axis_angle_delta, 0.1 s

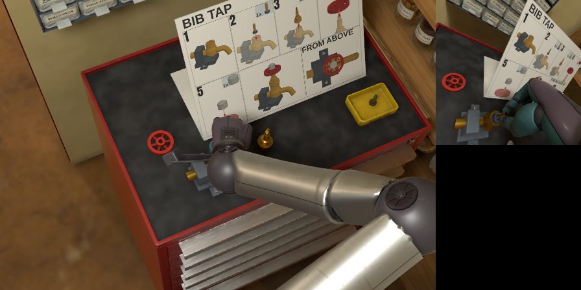R 537 -124 114, 8 -2 -100, 97 -25 8, 0, tips 15 37 125, 16 55 126, 7 45 63, -10 43 56, -22 42 51. Base. Camera 1 29 1300, 42 -11 -90, -19 -98 4

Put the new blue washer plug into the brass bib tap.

position: 0.1 -0.1 -0.3; thumb: 0.2 1.4 -0.5; index: 0.3 -1.3 -0.5; middle: 0.0 0.0 0.0; ring: 0.0 0.0 0.0; little: 0.1 -0.1 0.1
base: 0.0 0.0 0.0
